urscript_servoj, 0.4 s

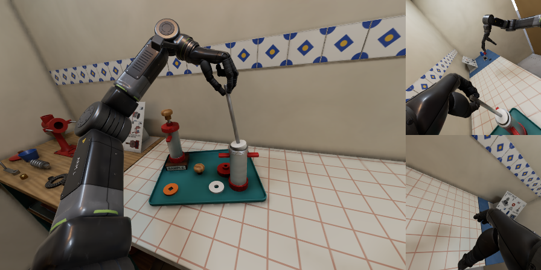R joints 117 43 -63 94 -103 104 -134, 528 -219 1140, -1 0 -100, 100 0 -1, 96, tips 15 -12 123, 21 106 124, 4 106 125, -13 107 122, -28 104 102. L joints 141 61 -95 65 142 -90 -43, 482 347 1216, 14 -30 -94, -41 85 -34, 3, tips 15 -38 124, 24 -56 125, 6 -55 125, -10 -43 56, -22 -41 51. Torso joints 190. Head 47 21. Camera 137 69 1302, 58 68 -46, 72 -69 -11
servoj([2.0396, 0.7505, -1.1016, 1.6403, -1.7970, 1.8226, -2.3379]) # right
rq_move(0) # right
set_thumb([0.015, -0.012, 0.123]) # right
set_index([0.021, 0.106, 0.124]) # right
set_middle([0.004, 0.106, 0.125]) # right
set_ring([-0.013, 0.107, 0.122]) # right
set_little([-0.028, 0.104, 0.102]) # right
servoj([2.4644, 1.0675, -1.6595, 1.1367, 2.4708, -1.5742, -0.7515]) # left
rq_move(247) # left
set_thumb([0.015, -0.038, 0.124]) # left
set_index([0.024, -0.056, 0.125]) # left
set_middle([0.006, -0.055, 0.125]) # left
set_ring([-0.010, -0.043, 0.056]) # left
set_little([-0.022, -0.041, 0.051]) # left
set_torso([0.190])
set_head([0.8130, 0.3691])

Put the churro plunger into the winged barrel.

servoj([2.5099, 0.9760, -1.7245, 1.0912, 2.4304, -1.6206, -0.7387]) # left
rq_move(255) # left
set_thumb([0.015, -0.046, 0.121]) # left
set_index([0.022, -0.051, 0.123]) # left
set_middle([0.006, -0.052, 0.124]) # left
set_ring([-0.011, -0.043, 0.056]) # left
set_little([-0.021, -0.041, 0.052]) # left
